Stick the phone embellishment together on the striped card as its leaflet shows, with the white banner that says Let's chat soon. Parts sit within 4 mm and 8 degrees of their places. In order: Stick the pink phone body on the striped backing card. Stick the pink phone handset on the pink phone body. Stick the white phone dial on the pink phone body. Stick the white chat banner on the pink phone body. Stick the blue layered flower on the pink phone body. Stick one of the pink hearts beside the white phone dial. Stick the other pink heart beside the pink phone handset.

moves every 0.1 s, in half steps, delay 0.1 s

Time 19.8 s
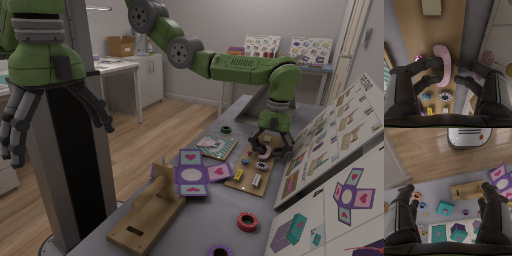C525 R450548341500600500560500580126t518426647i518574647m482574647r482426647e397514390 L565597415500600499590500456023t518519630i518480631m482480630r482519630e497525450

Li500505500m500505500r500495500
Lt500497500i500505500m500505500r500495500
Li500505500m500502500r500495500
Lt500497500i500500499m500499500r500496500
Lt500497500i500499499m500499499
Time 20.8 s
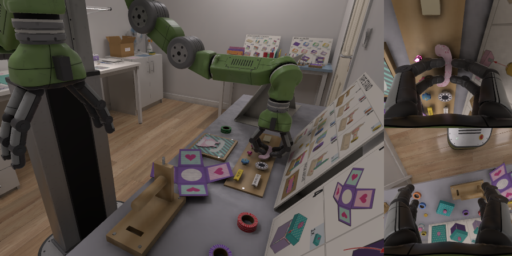C525 R450548341500600500560500580126t518426647i518574647m482574647r482426647e397514390 L565597415500600499589500455009t518513630i518487630m482486631r482512631e497525450

L498496501
L498490501
L494482502
L487476505i500510495r500488493
L469474509
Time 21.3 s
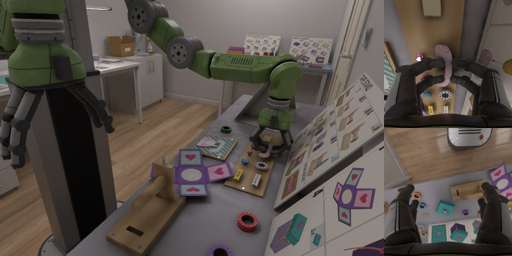C525 R450549341500600500560500580126t518426647i518574647m482574647r482426647e397514390 L564594415500600499589500455009t518513630i518487630m482486631r482512631e495526451

L450472515
L431478522
L416484525500498500500
L408494528
L406502529
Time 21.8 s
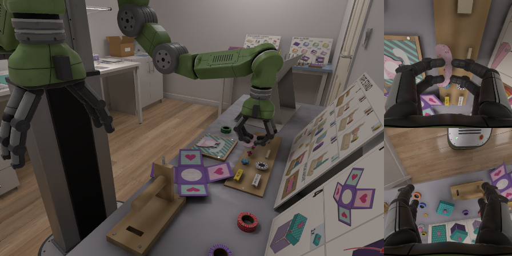C525 R450548341500600500560500580126t518426647i518574647m482574647r482426647e397513390 L548588420501600499590498456009t518513630i518487630m482486631r482512631e477534459

L416508525
L430514523
L448518516
L469518509
L487514505
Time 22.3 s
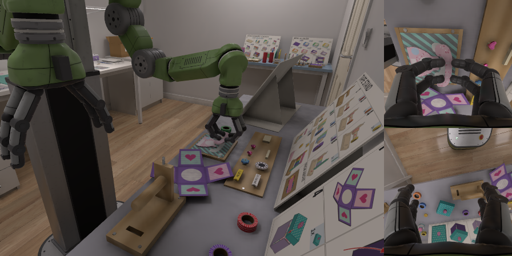C525 R450548341500600500560500580126t518426647i518574647m482574647r482426647e397514390 L529592426501600499590499456009t518513630i518487630m482486631r482512631e463538466

L494508502
hold
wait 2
L499498503
hold
hold
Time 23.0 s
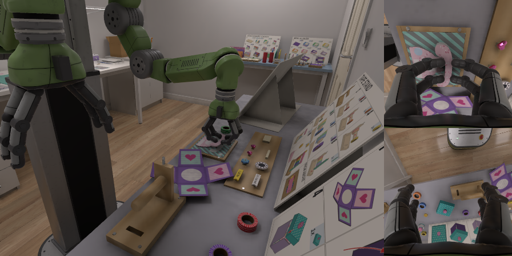C525 R450548341500600500560500580126t518426647i518574647m482574647r482426647e397514390 L528593426500600499590499456009t518513630i518487630m482486631r482512631e463538467

hold
L496508501503498501500
L496516501503496501500
L496516501
L498510501
L498506501
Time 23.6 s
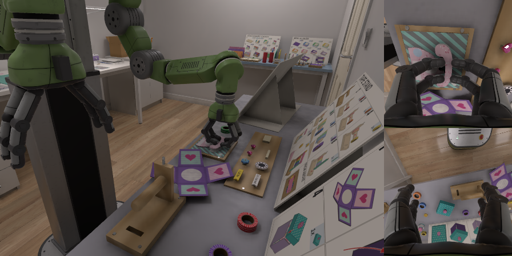C525 R450548341500600500560500580126t518426647i518574647m482574647r482426647e397514390 L528596426500600501590501457009t518513630i518487630m482486631r482512631e463539467

L498504501
hold
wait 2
L500500500t500497498i500505497m500506497r500494496
Lt500499500i500501500m500501500r500499500
Lt500501500i500499500m500499500r500501500
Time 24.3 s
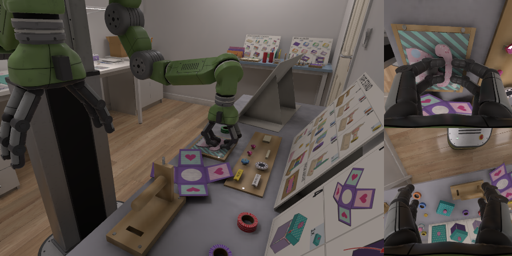C525 R450548341500600500560500580126t518426647i518574647m482574647r482426647e397514390 L528597426500600500590500457009t518513630i518487630m482486631r482512631e463539467

Lt500502500i500498500m500498500r500502500
Lt500503500i500497500m500497500r500503500
Lt500506500i500494500m500494500r500508500
hold
Li500496500m500497500
